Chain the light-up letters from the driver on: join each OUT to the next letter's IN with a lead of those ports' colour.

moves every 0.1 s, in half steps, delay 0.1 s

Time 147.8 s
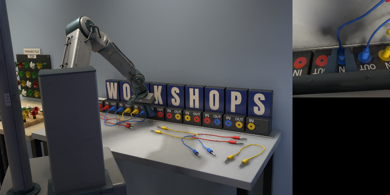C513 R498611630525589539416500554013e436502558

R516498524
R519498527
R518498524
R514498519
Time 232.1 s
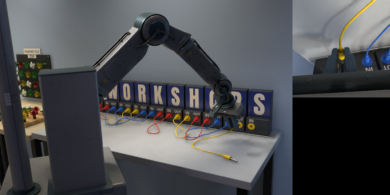C513 R585610557531588535424501565013e503502506

R510514523502478501500
R506510513500490500500
hold
hold
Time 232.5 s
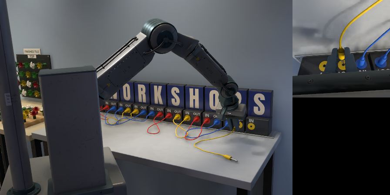C513 R587612561525588539416500554013e509507503

hold
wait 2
R506500507
R509502514
R512502520
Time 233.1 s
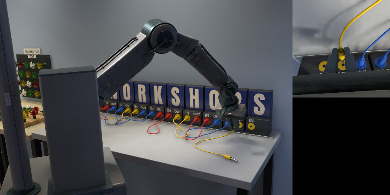C513 R587612561526588539416500554013e509508504

R513500522
R513498522502502501500
R513500522
R513500520
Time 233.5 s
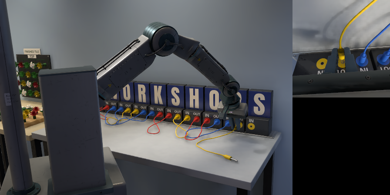C513 R590612566525588539416500554013e510510507

R514498519
R514500519501500498500
R513500516
R513500520
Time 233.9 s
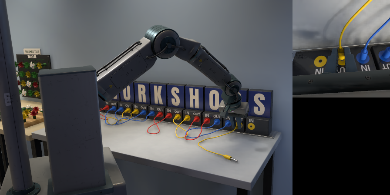C513 R591612569524589539416499554012e511513509

R516500524
R517498522
R517498522
hold
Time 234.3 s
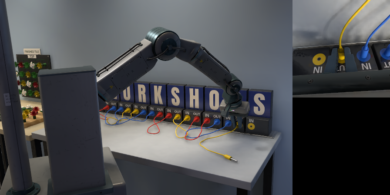C513 R593612571524589539416499554013e512514511

R516500519
hold
hold
R508500507
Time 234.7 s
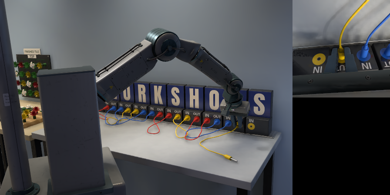C513 R593612571523589538416499554012e512515512

R501500498
R500500496
hold
hold
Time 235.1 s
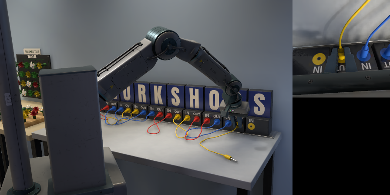C513 R593613571526588540416500554012e512514511

R499498497500500500526
hold
hold
R501500498
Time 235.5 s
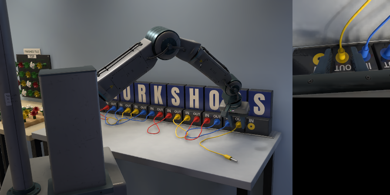C513 R593612570526588540416500554038e512513510

R499498497
R494480489500506500500
R485462477500516500500
R479454461500538500500
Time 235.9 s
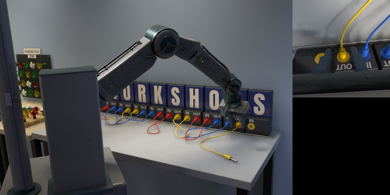C513 R592610569527588539418500557038e511512510

R474460447499562502500
R471468437499578502500
R467480431499584502500
R467492427499584502500
